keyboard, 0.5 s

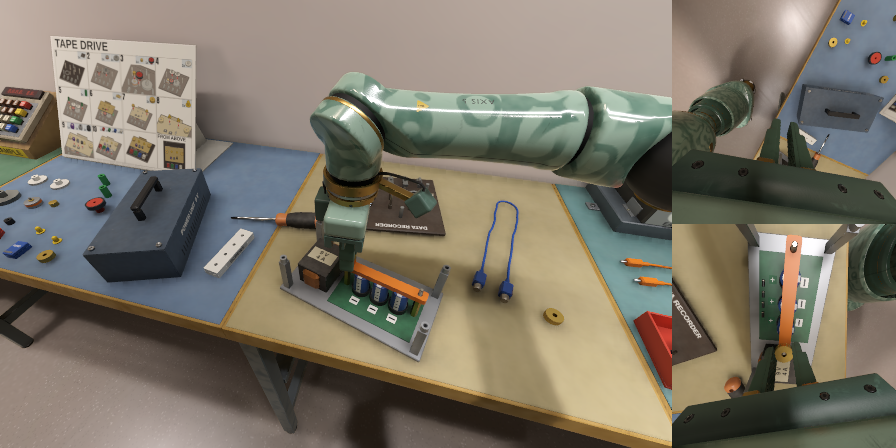R 20 334 286, 0 100 0, -21 0 -98, 22. L -361 132 236, 0 100 0, 0 0 100, 12. Base. Head 0 43. Camera 1255, 0 68 73, 100 0 0

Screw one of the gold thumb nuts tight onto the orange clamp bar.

R> q3 z10
